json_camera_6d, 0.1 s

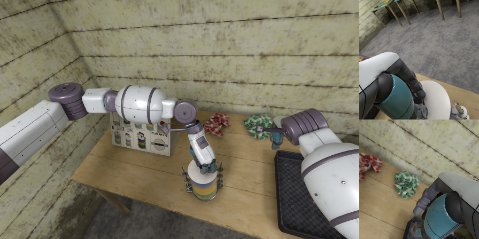R 385 91 688, 15 70 70, 38 -69 62, 16, tips 22 40 153, 30 76 155, 6 76 154. L 92 195 696, 9 70 71, -55 -56 62, 13, tips 21 -36 153, 29 -70 155, 6 -69 155. Base. Camera 858, -15 -70 -70
{"right": {"position": [0.385, 0.091, 0.688], "rotation": [-0.914, -0.173, 0.366, 0.377, -0.692, 0.615], "gripper": 0.016, "thumb": [0.022, 0.040, 0.153], "index": [0.030, 0.076, 0.155], "middle": [0.006, 0.076, 0.154]}, "left": {"position": [0.092, 0.195, 0.696], "rotation": [-0.827, 0.453, -0.333, -0.554, -0.558, 0.617], "gripper": 0.013, "thumb": [0.021, -0.036, 0.153], "index": [0.029, -0.070, 0.155], "middle": [0.006, -0.069, 0.155]}, "base": [0.000, 0.000, 0.000]}

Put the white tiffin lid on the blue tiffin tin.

{"right": {"position": [0.384, 0.091, 0.688], "rotation": [-0.915, -0.173, 0.366, 0.377, -0.693, 0.615], "gripper": 0.016, "thumb": [0.022, 0.040, 0.153], "index": [0.030, 0.076, 0.155], "middle": [0.006, 0.076, 0.154]}, "left": {"position": [0.092, 0.203, 0.704], "rotation": [-0.827, 0.454, -0.331, -0.554, -0.558, 0.618], "gripper": 0.000, "thumb": [0.024, -0.066, 0.143], "index": [0.029, -0.050, 0.147], "middle": [0.006, -0.060, 0.150]}, "base": [0.000, 0.000, 0.000]}
